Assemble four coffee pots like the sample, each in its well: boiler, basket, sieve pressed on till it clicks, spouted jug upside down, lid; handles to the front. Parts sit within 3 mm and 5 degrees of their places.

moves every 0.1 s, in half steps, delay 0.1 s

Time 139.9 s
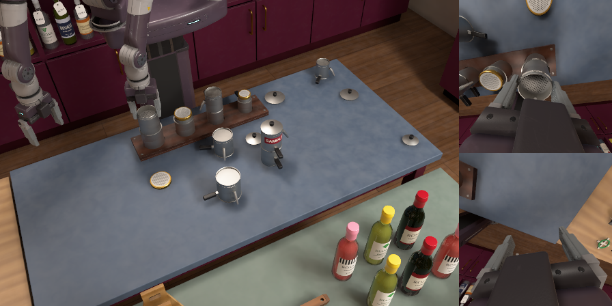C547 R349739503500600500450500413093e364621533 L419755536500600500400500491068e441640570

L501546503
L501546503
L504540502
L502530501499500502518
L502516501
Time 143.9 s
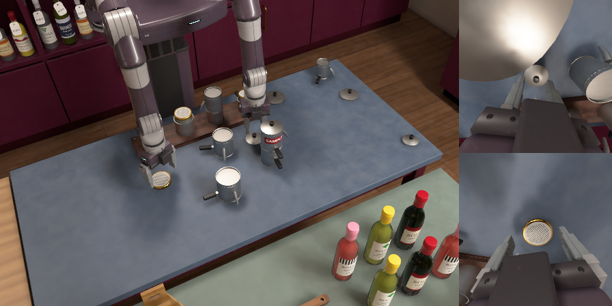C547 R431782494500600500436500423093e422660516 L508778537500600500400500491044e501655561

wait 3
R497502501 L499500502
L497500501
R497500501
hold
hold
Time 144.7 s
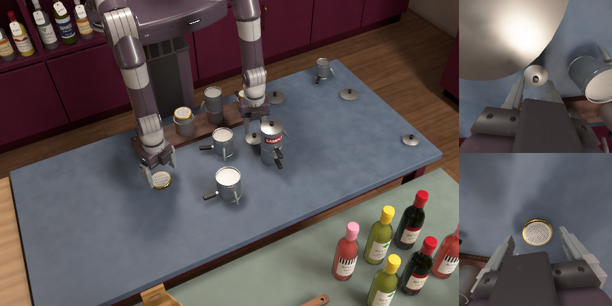C547 R431782494500600500436500423093e421660516 L508778537500600500400500491044e500655561

hold
L499504502500494500500
L496508503500488500500
L496512503500484500500
L496514503500482500500
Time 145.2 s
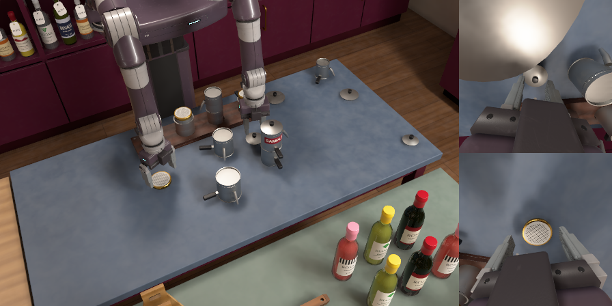C547 R431782494500600500436500423093e421660516 L507778537500600500401500487044e500656560

L498516504500482500500
L497520505500486500500
L498524504500492500500
L499526502500498500460
L499518502500500500460
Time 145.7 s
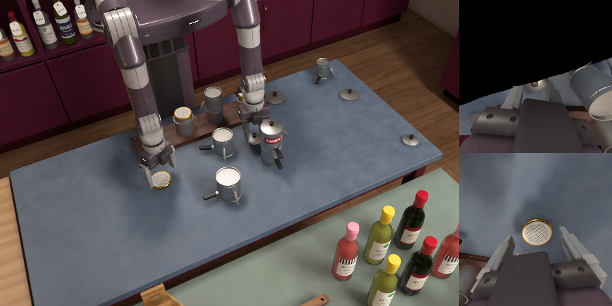C547 R431782494500600500436500423093e421660516 L507783538500600500404500474044e500660560

L498508504500500500461
L499500502498500499500
L499498502
L499486502
L496470503
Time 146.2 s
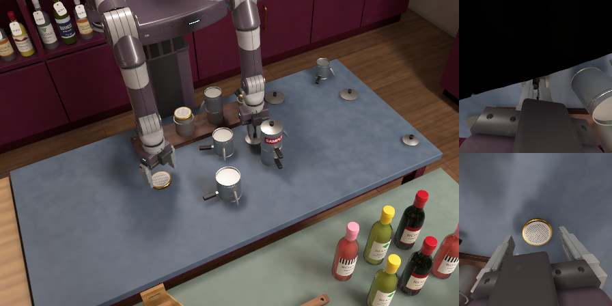C547 R431782494500600500436500423093e421660516 L507785538500600500404500474013e500662559

L485448508
L472428515
L457412523
L447404530
L442402531
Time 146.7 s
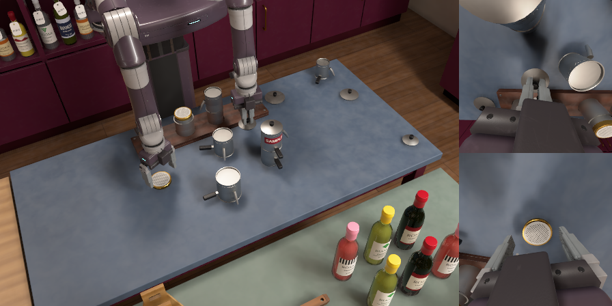C547 R431782494500600500436500423093e421660516 L502770541500600499404500474013e496646562

L441404533
L441416533
L442432531
L451456527
L460478522
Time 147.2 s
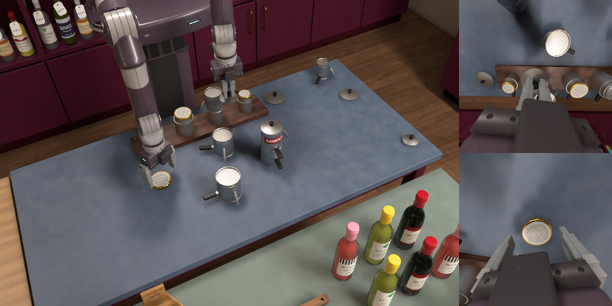C547 R430782494500600500436500423093e421660516 L487746549501600499404500474013e484624573

L466494519
L469500518
L469506518
L470510516
L481508511
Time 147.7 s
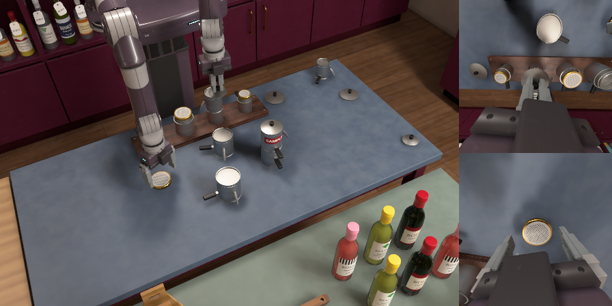C547 R430782494500600500436500423093e421660516 L477744554500600500404500474013e478621576

L493504505
hold
hold
hold
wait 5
L496506518
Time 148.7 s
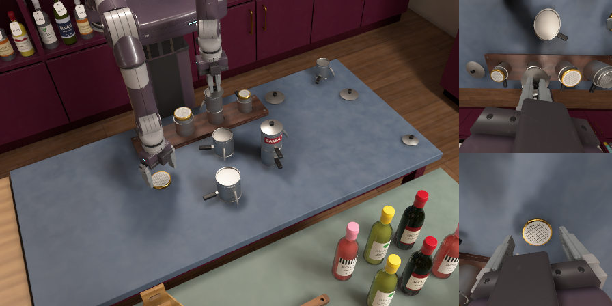C547 R430782494500600500436500423093e421660516 L475745555500600500404500474013e476621576

L490512533
L488514537
L488512532
L493512519
L498514508
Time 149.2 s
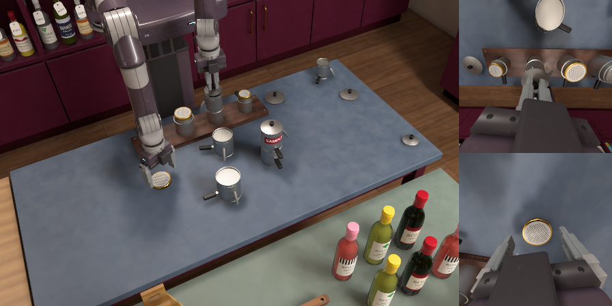C547 R430782494500600500436500423093e421660516 L474747560500600500404500474013e474622577

L501516503
L499516502
Re501500498 L499512502e502512501
L499508502
hold
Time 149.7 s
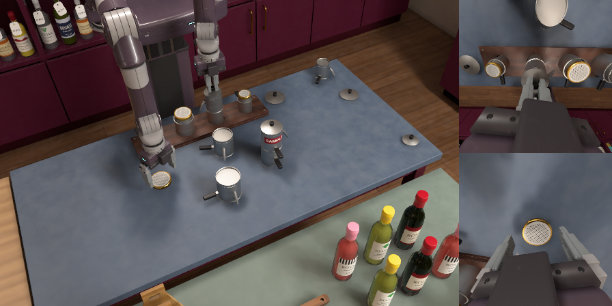C547 R430782494500600500436500423093e421660516 L473750562500600500404500474013e474625575

hold
hold
R495518502 L501504503500500500521
R492534503
R492538503
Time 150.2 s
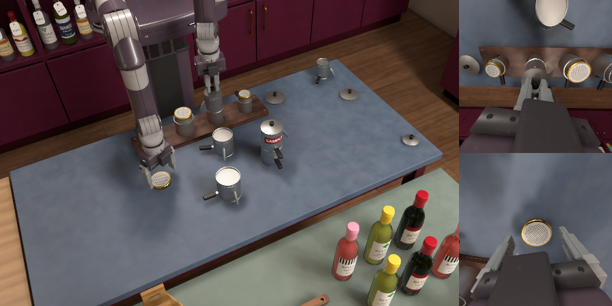C547 R430784494500600500436500423093e421661516 L473751562500600500404500474033e474625576

R497530501500500500460
R499518502500500500460
R499506502500500500460
R499504502500500500490
R499504502500500500490 L500498500
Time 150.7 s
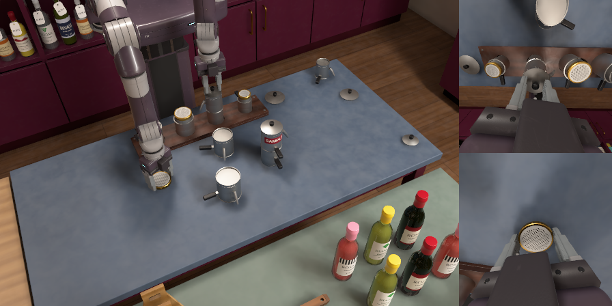C547 R429789494500600500436500423068e421666515 L473751562500600500404500474034e474625575

R499504502500500500490 L500486500
L501472503
L504468504500498500500
R501500503 L512474508500496500503
R500486504 L523482516500492500500
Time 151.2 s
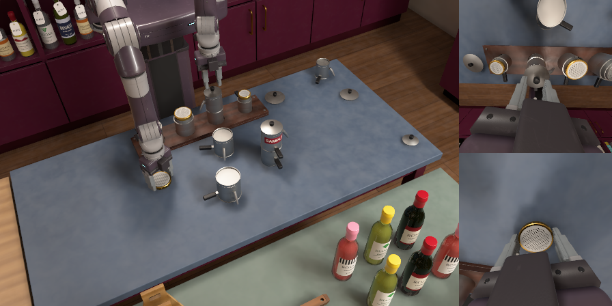C547 R429789494500600500436500423068e421666515 L474745563500600500404500473036e475621579

R498468508 L534486521500490500504
R496446525500502500500 L539490526500488500500
R494428548 L539496526500486500504
R491414567500504500500 L535500524500486500500
R489410581502506501500 L535504524501488498508
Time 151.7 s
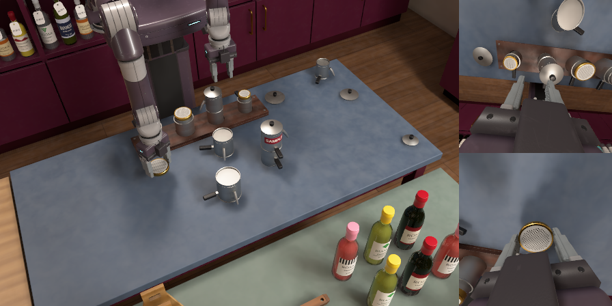C547 R428776501500600499435500424068e421654517 L483742568500600499407499463045e481617583

R488416588502506501500e500442527 L547508532501482498500e535504515
R489430586502506501500 L564514541500472500510e547510530
R489452571502506501500e502458523 L581518549500464500500e559518543
R492476556e504478509 L589524555500460500509e565522545
R494492544502502501500 L589524555500456500500e565524539
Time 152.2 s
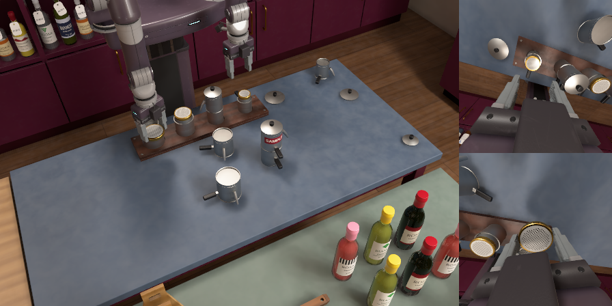C547 R426758521500600500431500428068e422633527 L499745577499600500418499442072e492619589

R496502540500502500500e506498505 L588526553501456498507e562526542
R494506539500502500500e508500502 L585526553501456498500e559526538
R493508537500502500500 L584526555501456498500
R496510525 L583524553501456498500
L582524552501456498500
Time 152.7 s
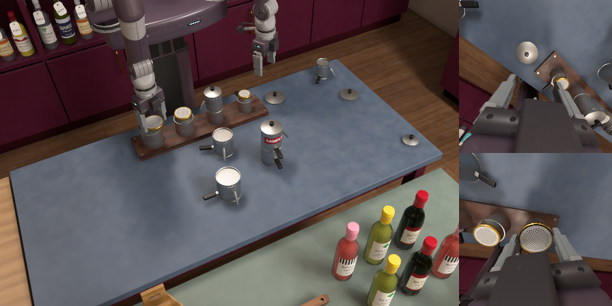C547 R424759531500600500430500429068e425632528 L521751590499600499447499415079e509626600

L582524552501456498500
L582524552501456498500
L583526553501456498500
L582526554502456496500
L586526556504456497500
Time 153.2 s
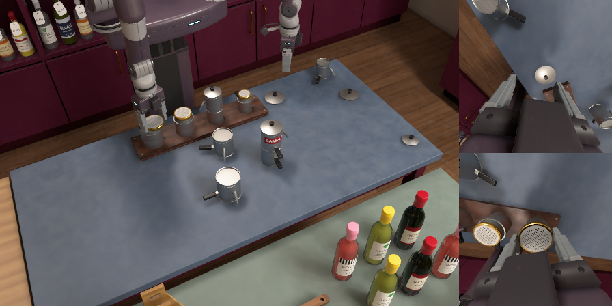C547 R424759531500600500430500429068e426632528 L541757602499600499481499402079e524633610

L590526556503456499500
L596528559501456498500
L598528560501456498500
L592528557501462498500
L583526553501470498500
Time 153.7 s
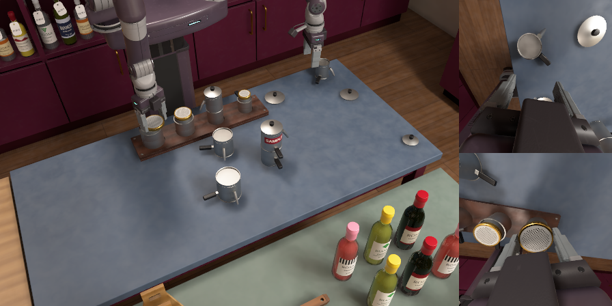C547 R424759531500600500430500429068e426632528 L567764618499600499524500403079e537643621

L563520540501478498500
L542514528501486498500
L522508513
hold
L502500501501500498500
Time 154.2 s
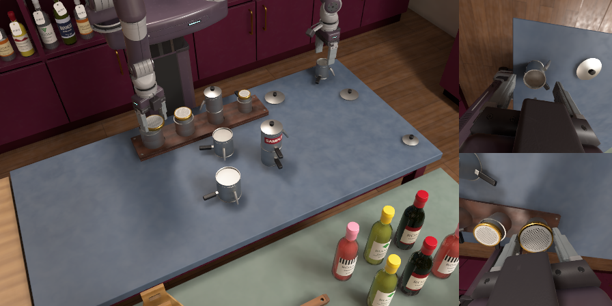C547 R425759531500600500430500429068e426632528 L580768625499600499538500407079e544652627

hold
hold
L498500499
hold
hold
hold
hold
hold
R498502499
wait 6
R487504513
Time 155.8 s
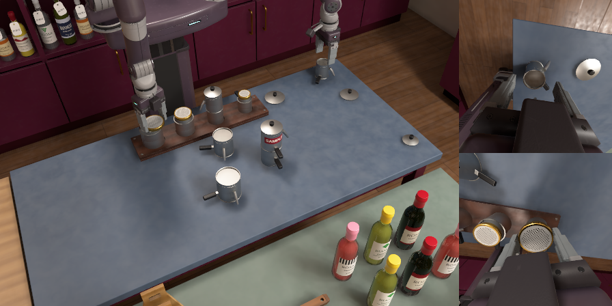C547 R424759531500600500430500429068e426632528 L580768625500600500538500407079e544651627

R474508525
R471510528
R475512523
R484512514
R493514505
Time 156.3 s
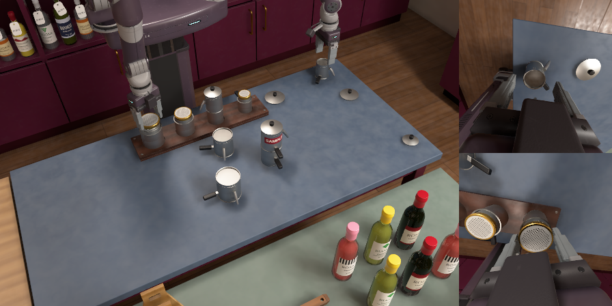C547 R420761536500600500430500429068e424635527 L580768625500600500538500407079e544651627

R499516502
R500516500
R500512500
hold
R497502501
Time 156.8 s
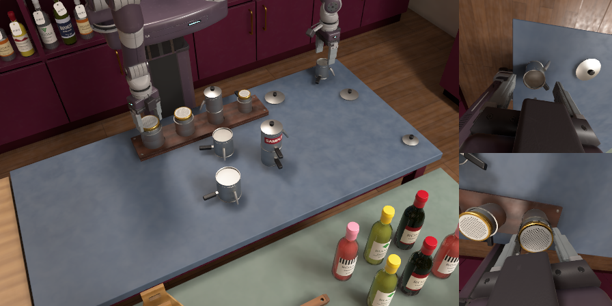C547 R419764536500600500430500429068e425638525 L580768625500600500538500407079e544651627

hold
hold
hold
R499502502500500500513
hold
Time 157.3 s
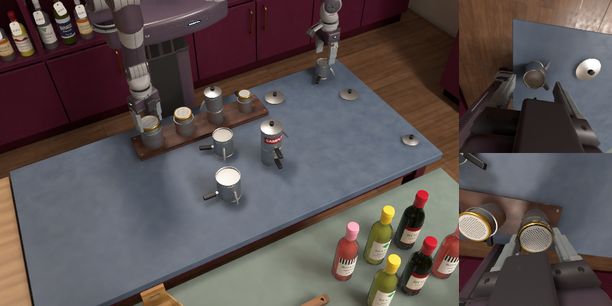C547 R419764536500600500430500429068e424638525 L580768625500600500538500407079e544651627

hold
R498502499
R498496499
R497484501
R499480502
R500486500
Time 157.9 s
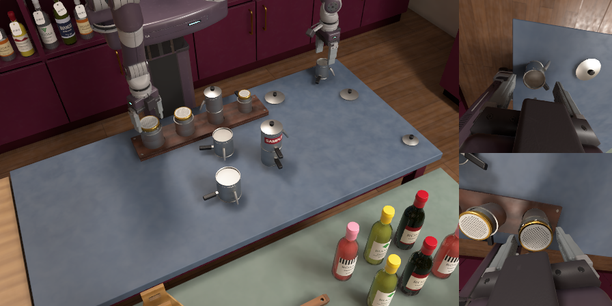C547 R419762536500600500430500429081e424637526 L580768625500600500538500407079e544651627

R499496497500500500461
hold
R498508499
R499510502
R499514502
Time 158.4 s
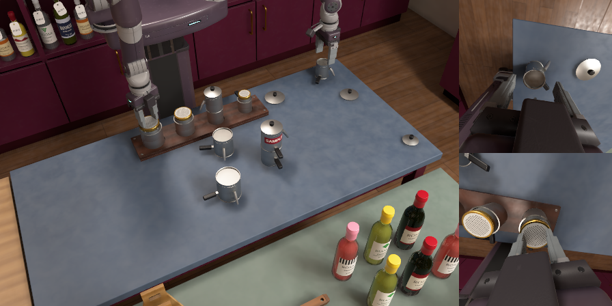C547 R419761536500600500430500429042e424635526 L580768625500600500538500407079e544651627

R500516500
R498518499
R497522501
R497526501
R497530501
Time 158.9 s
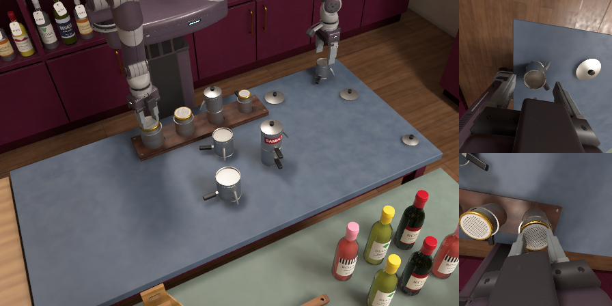C547 R419762536500600500430500429042e424637526 L580768625500600500538500407079e544651627

R497532501
R499502497
hold
hold
hold
R497504501
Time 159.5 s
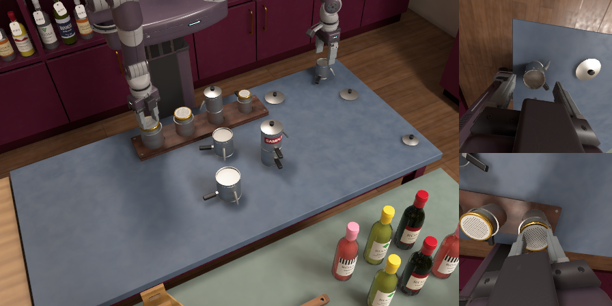C547 R419762536500600500430500429042e424637526 L580768625500600500538500407079e544651627

hold
R496500503 L496516500
R496496504 L493536501
R496488503 L495544502
R499480502 L497542501501500498460
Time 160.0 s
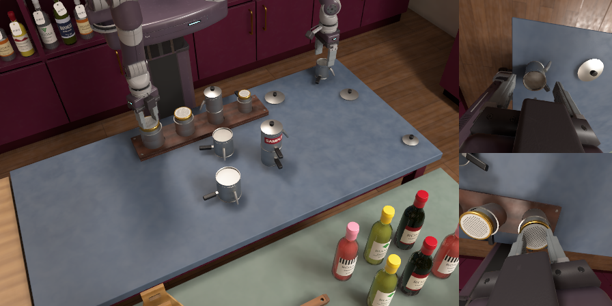C547 R419762536500600500430500429042e424636526 L579770625500600500538500407079e545654627

R499474502 L497528501501500498460
R497472501 L498512499500500500460
R498480499 L497504501500500500490
L497504501500500500490
R500500500 L497504501500500500490
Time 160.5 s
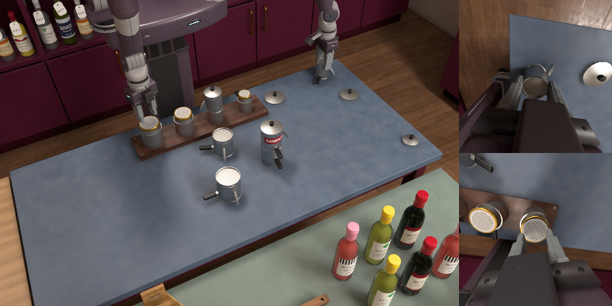C547 R419755536500600500430500429042e422629529 L579777625500600500538500408051e546659626

hold
L496492498
L495476497500502500500
L481464488500510500500
L461462474500522500500
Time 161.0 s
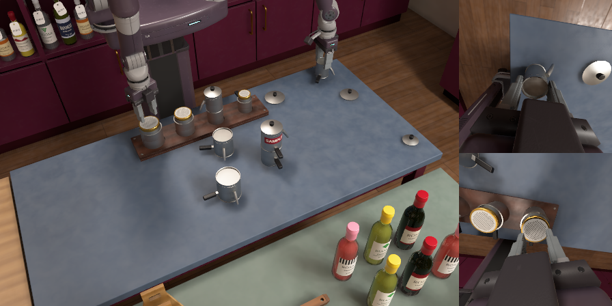C547 R419755536500600500430500429042e422629529 L579775625500600500538500407051e545657626

L437464455500538500500
L418466441499556502500
L404468432499572502500
L400468428499582502500
L401466430499586502500
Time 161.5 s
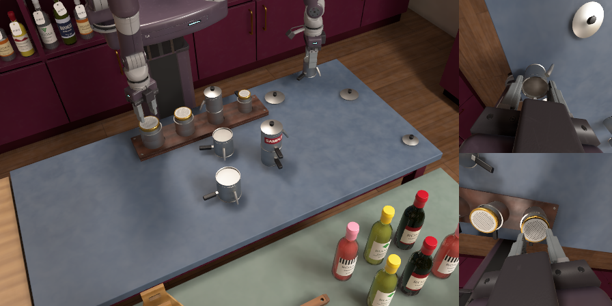C547 R419755536500600500430500429042e422629529 L562765613501600500498500400051e536643618

L404468432499586502500
L408470434501586503500
L408470434501588503500
L410470435499588502500
L410470438499586502500
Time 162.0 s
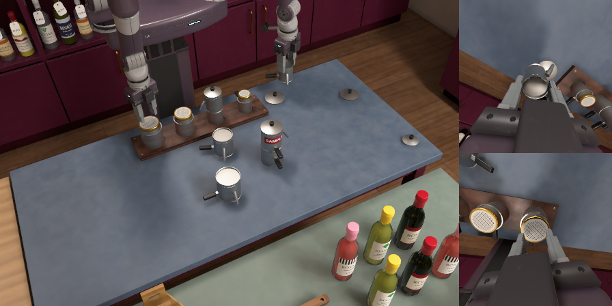C547 R419755536500600500430500429042e422629529 L537756595501600501428501431051e521631604

L418474444499574502500
L432480453499560502500
L449486463499544502500
L464492473499530502500
L464498473499530502500
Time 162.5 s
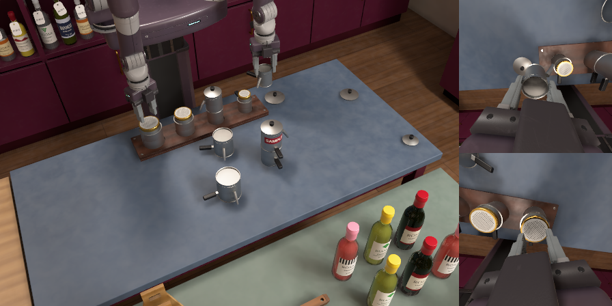C547 R419755536500600500430500429042e422629529 L518750582501600500401501485051e507625595

L456500467500536500500
L454500466500534500500
L461500471499528502500
L461502474499526502500
L457504470500528500500
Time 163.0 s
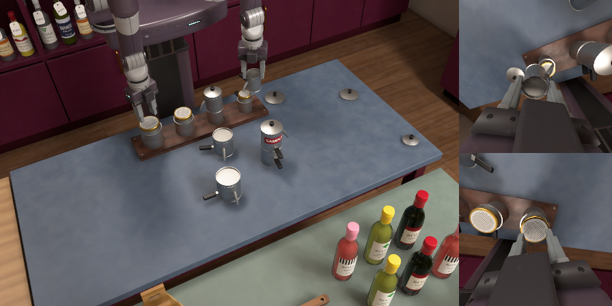C547 R419755536500600500430500429042e422629529 L508749575500600500401500513051e499624589

Re501500498 L455506469500526500500e465508485
L460508473499522502500
L473508482499514502500
hold
hold
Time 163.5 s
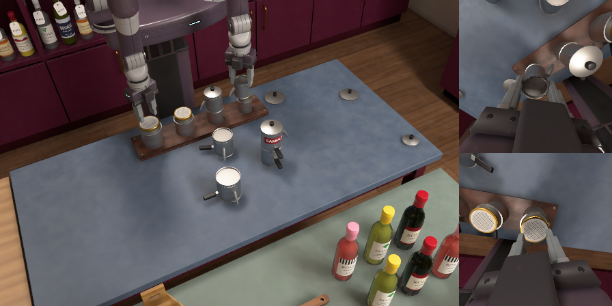C547 R419755536500600500430500429042e422629529 L498750568500600500406500533051e492626585

hold
hold
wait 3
L500502500498500499500
hold
hold
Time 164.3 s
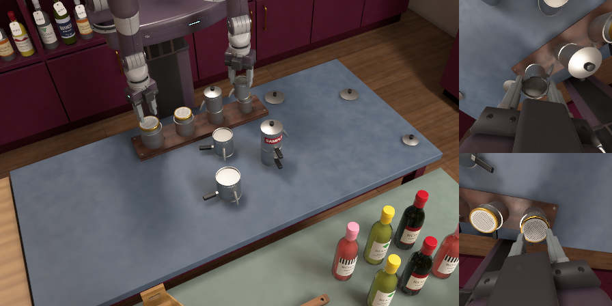C547 R419755536500600500430500429042e422629529 L498750568500600500406500534051e492626585

hold
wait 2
L503504517
L508508533
L510512538
Re501500498 L508512533e509508513
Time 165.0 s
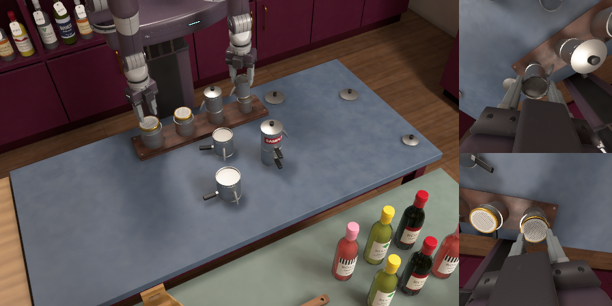C547 R419755536500600500430500429042e422629529 L499751572500600499406500534051e493626586

Re502500496 L505512518e503510513
L502512505e500510504
Re501500498 L499514502502500501500e501514498
L499516502
L500514500
